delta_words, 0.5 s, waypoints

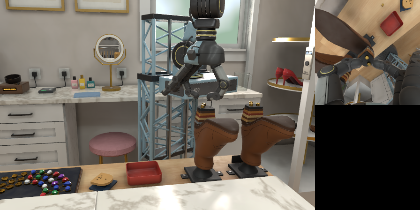R 143 167 769, 0 100 0, -80 0 60, 27, tips 0 -26 158, 30 122 159, 0 24 160, -30 124 157. Camera 436, 0 24 97, 100 -1 0

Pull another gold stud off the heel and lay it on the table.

R down 26 tipaway 0 close 15t500506500i500503498m500490500r500500500
